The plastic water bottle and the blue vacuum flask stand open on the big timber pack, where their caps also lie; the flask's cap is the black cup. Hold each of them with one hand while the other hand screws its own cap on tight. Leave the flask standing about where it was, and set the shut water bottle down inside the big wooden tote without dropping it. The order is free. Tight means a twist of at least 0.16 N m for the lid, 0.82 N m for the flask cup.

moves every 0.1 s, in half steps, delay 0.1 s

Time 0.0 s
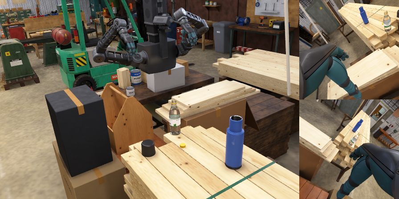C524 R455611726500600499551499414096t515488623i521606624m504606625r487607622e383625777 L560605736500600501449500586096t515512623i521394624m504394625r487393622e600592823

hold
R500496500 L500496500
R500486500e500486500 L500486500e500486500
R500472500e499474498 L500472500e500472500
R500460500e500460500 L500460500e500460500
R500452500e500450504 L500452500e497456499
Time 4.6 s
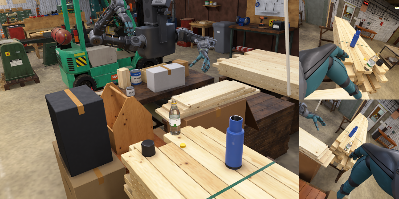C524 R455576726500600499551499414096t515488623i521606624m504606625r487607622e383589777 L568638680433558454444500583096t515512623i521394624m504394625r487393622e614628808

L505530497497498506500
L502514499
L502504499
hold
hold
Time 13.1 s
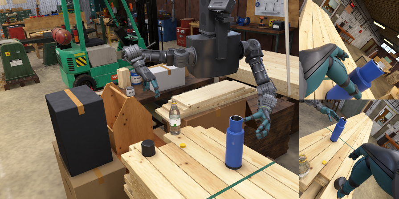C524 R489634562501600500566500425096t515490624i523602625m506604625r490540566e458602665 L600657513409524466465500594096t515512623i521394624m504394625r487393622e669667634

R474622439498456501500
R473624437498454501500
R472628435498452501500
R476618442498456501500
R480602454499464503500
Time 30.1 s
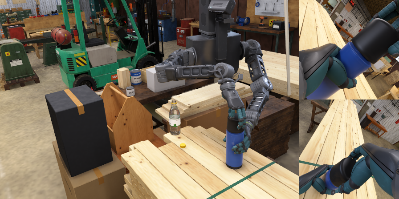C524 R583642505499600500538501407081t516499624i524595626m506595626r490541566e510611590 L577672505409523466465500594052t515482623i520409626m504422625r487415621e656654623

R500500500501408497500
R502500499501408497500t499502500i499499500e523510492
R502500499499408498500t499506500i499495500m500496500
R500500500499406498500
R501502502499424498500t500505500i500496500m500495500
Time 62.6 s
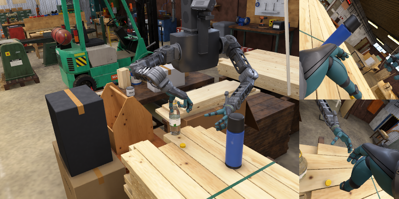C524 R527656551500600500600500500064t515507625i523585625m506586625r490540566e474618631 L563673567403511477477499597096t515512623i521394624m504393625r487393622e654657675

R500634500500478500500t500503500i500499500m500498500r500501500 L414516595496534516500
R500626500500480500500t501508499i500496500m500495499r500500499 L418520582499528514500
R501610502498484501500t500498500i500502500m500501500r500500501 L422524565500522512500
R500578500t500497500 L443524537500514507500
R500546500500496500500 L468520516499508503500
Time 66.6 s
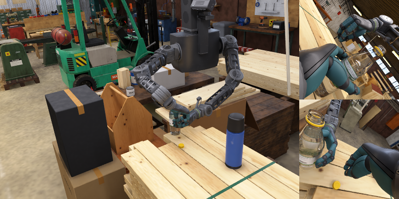C524 R528672556500600500596500528000t515542624i524553626m506553625r490540566e477624629 L520679588400499501501500600084t515503624i521403625m504404625r487403622e629657672

R500502500t501506498i499498499m500499499
R499506498t500488501i501512501m500513501
R500512496500502500500t500475501i501523501m501523501r500500501
R499518494500506500500t500471501i501525500m500524501
R498520492500506500500i499517499m500515500
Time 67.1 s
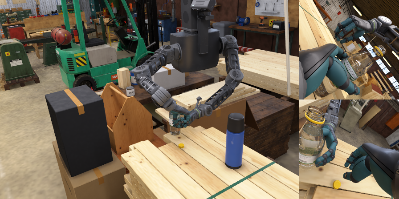C524 R528675556500600500596500526036t515522625i525573626m507574626r490540566e478625629 L520679588400499501501500600084t515503624i521403625m504404625r487403622e629657672

R498522492500506500500
R498524492500504500500
R496524493500504500500
R497522490500506500500
R497522490500506500500
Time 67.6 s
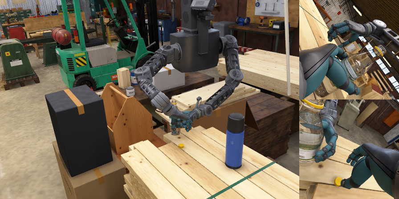C524 R527681553500600500598500522052t515513625i524580625m507580626r490540566e480627629 L520679588400499501501500600084t515503624i521403625m504404625r487403622e629657672

R498524492500506500500
R497524495
R499522494498504501500
R498522492498506501500
R498526492500506500500
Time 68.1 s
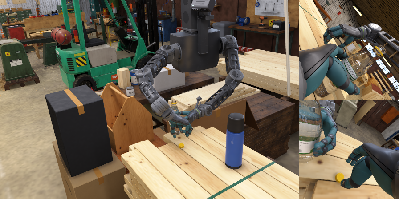C524 R527687551500600500599500517052t515513625i524580625m507580626r490540566e481629629 L520679588400499501501500600084t515503624i521403625m504404625r487403622e629657672

R499530494
R500534496499502498500
R499538498
R498536501
R500530500
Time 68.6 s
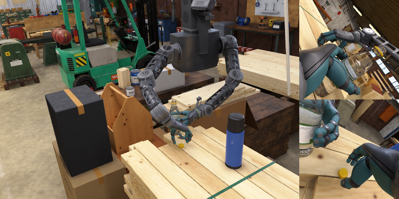C524 R526695550500600500599500515052t515513625i524580625m507580626r490540566e483632628 L520679588400499501501500600084t515503624i521403625m504404625r487403622e629657672

R500524500
R500520500
R500514500
hold
R500504500
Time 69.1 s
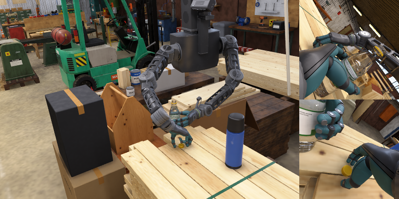C524 R526701550500600500599500515052t515513625i524580625m507580626r490540566e485635628 L520679588400499501501500600084t515503624i521403625m504404625r487403622e629657672

hold
hold
R501500502t499503500i500498500m500497500
R502498503t500507499i500497500m500497499
Rt501519497i499491499m499491498r500500497
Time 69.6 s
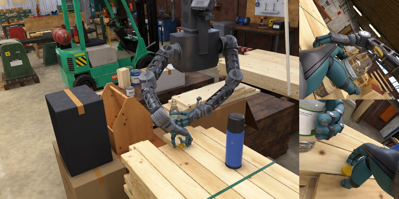C524 R526701550500600500599500515050t515514625i524579625m507578625r490540566e485635628 L520679588400499501501500600084t515503624i521403625m504404625r487403622e629657672

Rt502530493i499485498m499486497
R500498500t502528491i499484497m499485496r500500497
Rt499494502i501501501m500501501r500500502
Rt500504500i499495500m500497500r500500501
Rt501517495i499490498m500491498r500501498
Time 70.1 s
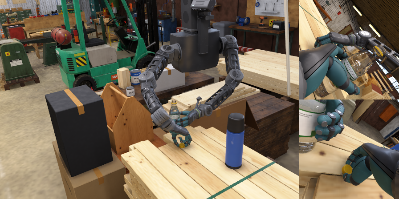C524 R527700551500600500599500515027t516529623i524572625m506571624r490540564e485635628 L520679588400499501501500600084t515503624i521403625m504404625r487403622e629657672

Rt502525491i499488497m500489496r500500497
Rt503526490i499486496m500487496r500500497
Ri498485496m500486496r500500497
hold
Rt503526490r500501497
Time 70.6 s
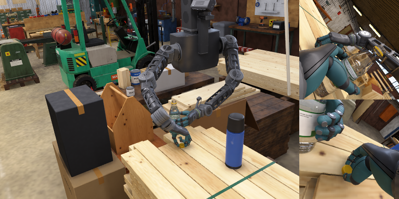C524 R527700551500600500599500515023t516531623i524569625m505568625r490541560e485635628 L520679588400499501501500600084t515503624i521403625m504404625r487403622e629657672

hold
R500498500
R500492500r500501498e496488498
R500480500
R500456500
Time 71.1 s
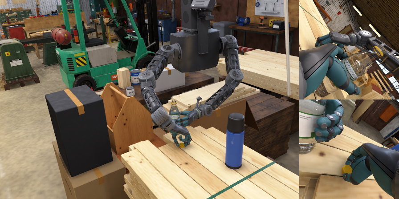C524 R527699551500600500599500515023t516531623i524569625m505568625r490542557e484634628 L520679588400499501501500600084t515503624i521403625m504404625r487403622e629657672

R503436505500498500500
R505414509500494500500
R510402517501488502500
R517388525500484500500
R522380531502480499500e487454501
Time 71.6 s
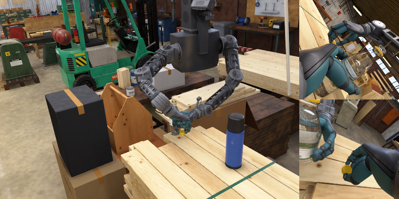C524 R528678554500600499598500521023t516531623i524569625m505568625r490542556e479627629 L520679588400499501501500600084t515503624i521403625m504404625r487403622e629657672

R522380534502478499500
R520384535502478499500
R509398543502478499500
R496412553500478500500
R476432567500478500500
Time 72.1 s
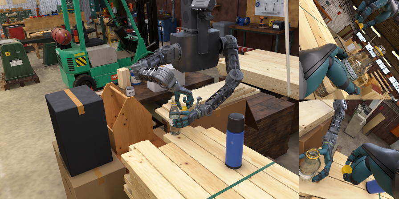C524 R532646566500600499591500542023t516531623i524569625m505568625r490542556e475616630 L520679588400499501501500600084t515503624i521403625m504404625r487403622e629657672

R458450579503478501500
R452472581503480501500e441490546
R457492573502484499500
R467510556502490499500
R479520540502494499500
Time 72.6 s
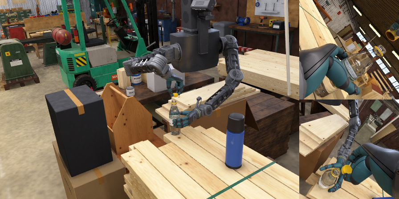C524 R521639585500600500583500556023t516531623i524569625m505568625r490542556e460614642 L520679588400499501501500600084t515503624i521403625m504404625r487403622e629657672

R490522522
R496518509
R499510503
hold
hold
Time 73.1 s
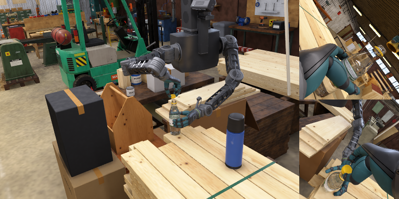C524 R520643588500600500582500557023t516531623i524569625m505568625r490542556e458615645 L520679588400499501501500600084t515503624i521403625m504404625r487403622e629657672

R501502497 L503500501t500494500i500507500m500506500r500505500
R501504495 L504500500t500488500i500513500m500513500r500511500
R502506492 L504500500t500488500i500512500m500512500r500511500
R501506490 L503500501t500496500i500502500m500501500r500507500
R500506493 L503500501t501489500i500505500m500501500r500504500
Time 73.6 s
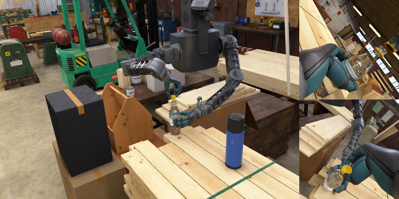C524 R520644586500600500582500557023t516531623i524569625m505568625r490542556e459615644 L520679588400499501501500600061t515491624i521415625m504415625r487414622e630657672

R501504495 Lt501479498i500511500m500504500r500503500
Lt502472496i500516499m500508499r500504500
Lt501478497i500513499m500505499r500505500
Lt502473494i500519497m500511498
Lt502471493i499520497r501506499
